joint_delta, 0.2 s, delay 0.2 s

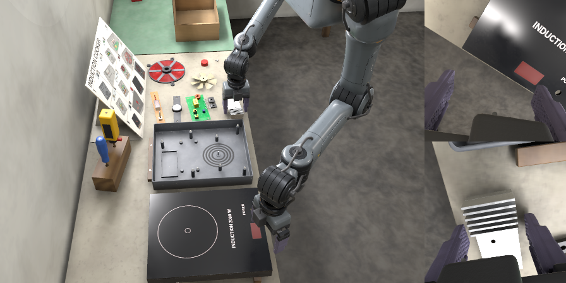R joints -33 26 -25 101 -12 -60 -34, 138 -214 800, -1 1 -100, 98 -18 -1, 68. L joints -16 -10 31 111 -1 -93 -22, 280 400 935, 0 0 -100, 17 -98 0, 94. Torso joints 647. Base. Camera 595 902 1900, -21 -65 -73, -95 31 0

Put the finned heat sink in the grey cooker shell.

R500500499500501500500460
